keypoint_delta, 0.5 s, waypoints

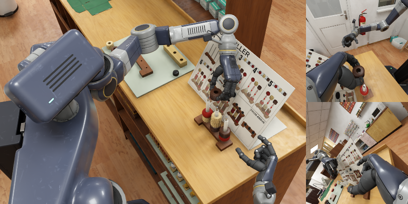R 226 950 557, -49 1 87, 87 0 49, 50, tips 15 3 124, 15 91 125, 6 44 75, -10 40 66, -21 39 60. L 137 909 756, -45 86 -23, -47 0 88, 35, tips 16 -23 124, 23 -74 125, 6 -74 125, -10 -43 56, -22 -41 51. Base. Camera 1972, -8 78 62, 100 10 0

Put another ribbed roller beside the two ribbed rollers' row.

R500500499m500500500r500500500l501500499 L566508438506500499485500522t502480495i499510498m500511496r500500500l501500501 B500500500
